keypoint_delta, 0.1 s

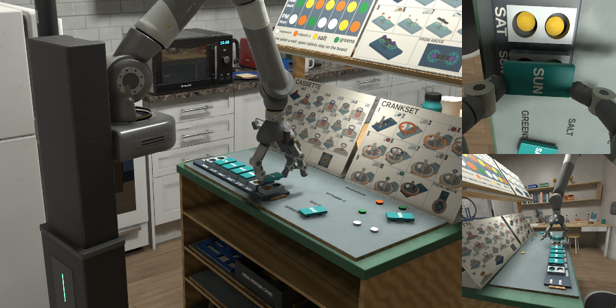R 132 619 1649, 0 100 0, 83 0 56, 67, tips 0 -48 175, 30 108 170, 0 43 175, -30 95 176. Base. Camera 702, 0 32 95, 100 0 0

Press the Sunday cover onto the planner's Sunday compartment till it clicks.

R501500501511500507487501491t500530493i500500500m500459485r500500500 B500500500
